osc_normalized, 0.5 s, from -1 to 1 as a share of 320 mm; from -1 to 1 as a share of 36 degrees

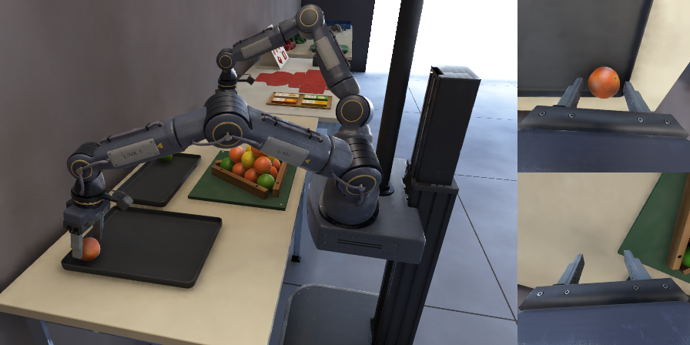R 523 -280 111, 0 0 -100, -49 87 0, 68. L 670 424 36, 19 7 -98, 0 100 7, 68. Base. Camera 116 1043 628, 19 -86 -48, -98 -22 1

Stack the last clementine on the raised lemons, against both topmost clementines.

[0.000, 0.000, 0.000, 0.000, 0.000, 0.000, -0.23, 0.003, 0.003, -0.020, -0.001, 0.002, 0.014, 0.08, 0.000, 0.000, 0.000]
